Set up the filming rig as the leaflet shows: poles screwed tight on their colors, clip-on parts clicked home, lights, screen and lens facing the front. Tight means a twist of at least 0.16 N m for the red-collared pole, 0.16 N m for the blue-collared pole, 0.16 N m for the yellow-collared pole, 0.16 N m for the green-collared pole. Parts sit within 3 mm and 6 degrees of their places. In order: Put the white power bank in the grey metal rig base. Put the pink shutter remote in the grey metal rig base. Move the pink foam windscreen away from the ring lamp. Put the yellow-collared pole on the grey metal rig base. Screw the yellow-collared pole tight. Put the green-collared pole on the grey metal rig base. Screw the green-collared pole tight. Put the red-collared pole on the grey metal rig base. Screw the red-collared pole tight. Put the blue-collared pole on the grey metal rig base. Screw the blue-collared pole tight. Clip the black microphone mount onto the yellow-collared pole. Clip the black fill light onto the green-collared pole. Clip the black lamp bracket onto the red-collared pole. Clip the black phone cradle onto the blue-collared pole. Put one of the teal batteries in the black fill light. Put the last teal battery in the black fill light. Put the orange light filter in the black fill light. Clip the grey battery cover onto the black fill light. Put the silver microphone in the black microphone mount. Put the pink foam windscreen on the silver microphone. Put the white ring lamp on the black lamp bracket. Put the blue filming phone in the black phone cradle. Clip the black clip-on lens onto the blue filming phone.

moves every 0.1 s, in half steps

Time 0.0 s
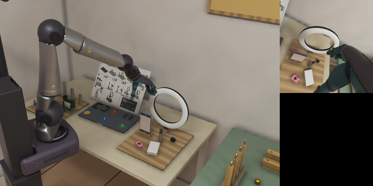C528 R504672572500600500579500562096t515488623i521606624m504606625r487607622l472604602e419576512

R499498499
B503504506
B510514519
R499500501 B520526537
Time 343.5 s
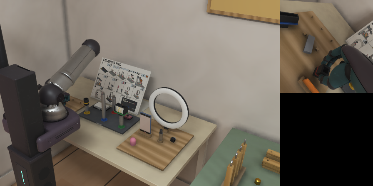C528 R377742660500600500523500597023t515526624i524563626m506564626r490540566l478539560e436629622

Rt500501500i500498500m500499500
Rt501512497i499494498m500495498r500500499l500500499
Rt502524492i498489496m500490495r500500497l501500497
Rt503532488i497485494m500486493
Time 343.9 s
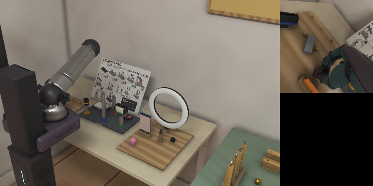C528 R377742660500600500523500597020t515528624i524562626m506563625r490540564l479539558e436629621

R501494497r500500497l501501497
R501488497t503531488i498483493m499485493r500500497l501501497
R499480498i498483494e505490493
R499474498r500500497l500500498
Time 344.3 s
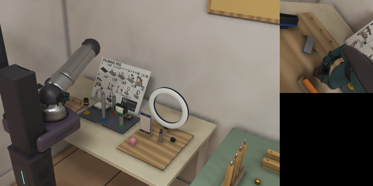C528 R376740660500600500523500597019t515528624i524561625m507563625r490540560l479540555e436628621

R501468497
R501466497t504531488i497484494r500501497l500500498
R501470497
R500476500
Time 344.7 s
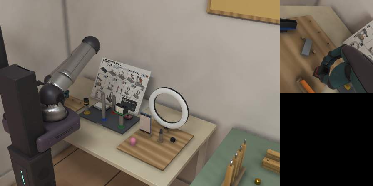C528 R377735660500600500523500597019t515528624i524561626m507562625r491541557l479540553e437624618

R502484499r499501499l500501499
hold
hold
Rt505531488r500501499l500501499
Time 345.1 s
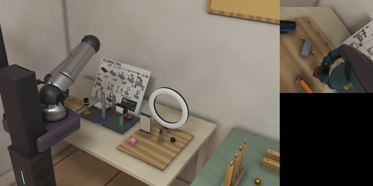C528 R377734660500600500523500597019t515528624i524561626m507562625r490541557l478541552e437623617

hold
hold
R503480496
R508460498
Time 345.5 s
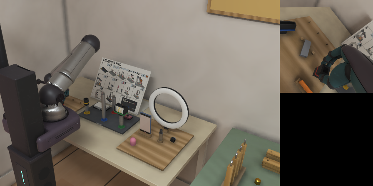C528 R377732660500600500523500597019t516528624i524561626m507562625r490542556l478542551e437622617

R526438498500502500500e517450455
R545428499500504500500e529440438
R572424499500508500500
R594428499500510500500
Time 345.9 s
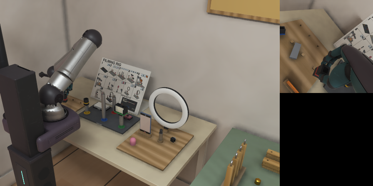C528 R385720660500600500526500597019t516528624i524561626m507562625r490542556l478542551e441612607

R612436499500514500500
R621446499501516502500e538448399
R626456500501520502500e535460406
R628464499501520502500e529468413
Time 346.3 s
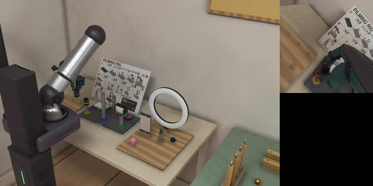C528 R406711660499600500535500594019t516528624i524561626m507562625r490542556l478542551e448602590

R628468499500520500500e522472421
R628470499502522499500e516476426
R628470499502522499500e514482435
R628470499502522499500
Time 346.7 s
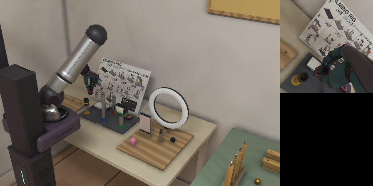C528 R428706660499600501547500588019t516528624i524561626m507562625r490542556l478542551e451598577

R628472499500520500500
R623474499500518500500
R614478500500516500500
R604484501502514499500
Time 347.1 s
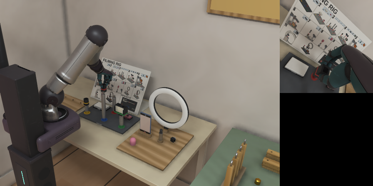C528 R449702661499600501556500583019t516528624i524561626m507562625r490542556l478542551e452596568

R588494500502510499500e525514478
R573506498502508499500
R553516498
R533520499
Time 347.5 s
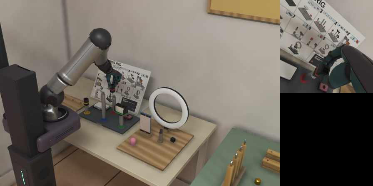C528 R461704661499600502560499580019t516528624i524561626m507562625r490542556l478542551e456599566

R515516499
Rm499486495r500501500
hold
R499498498500500500500
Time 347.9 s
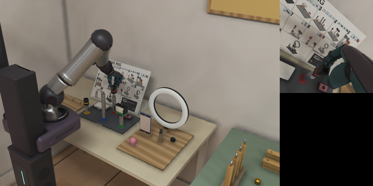C528 R463705661499600502560499580019t516528624i524561626m507562626r490543556l478542551e458600566

hold
hold
hold
R497506499499498498500
R497514499497496495500
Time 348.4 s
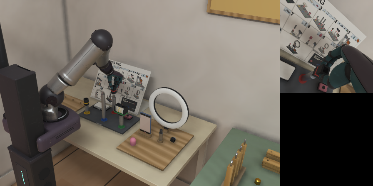C528 R462706661500600501559499581019t516528624i524561626m507562626r490543556l478542551e458600566

R497518499
R497514499
R499508498
R501506497
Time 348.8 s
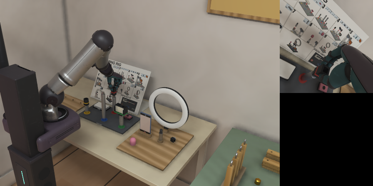C528 R462708661501600500558499581019t516528624i524561626m507562626r490543556l478542551e459601568

R501508497
R499510498
hold
hold
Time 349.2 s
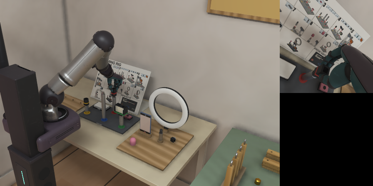C528 R462710661501600500558499581019t516528624i524561626m507562626r490543556l478542551e459602569

Rm499486493
hold
hold
hold
R499506498
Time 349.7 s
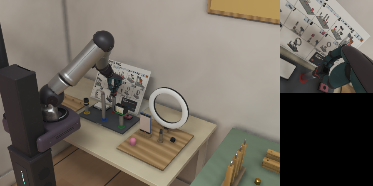C528 R462710661501600500558499581019t516528624i524561626m507562625r490543556l478542551e459602569

R499512498
R499518498
R499518498
R499520498
